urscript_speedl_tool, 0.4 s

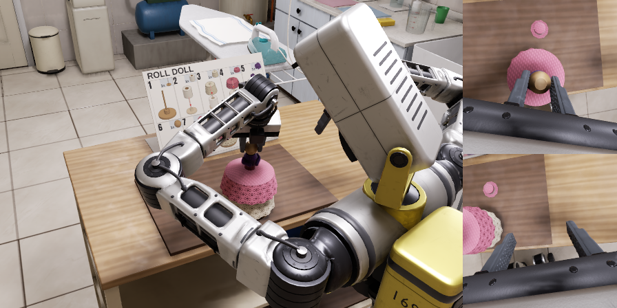R 280 569 1017, -22 91 36, 85 0 52, 82. L 64 593 939, -4 91 41, 100 0 10, 33. Camera 800, 1 55 84, 100 -2 0

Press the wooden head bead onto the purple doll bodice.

speedl(in_tool([0.000, 0.000, 0.000, 0.00, 0.00, 0.00]), a=5) # right
rq_move(66) # right
speedl(in_tool([0.012, 0.000, -0.026, 0.00, 0.00, 0.00]), a=5) # left
rq_move(202) # left
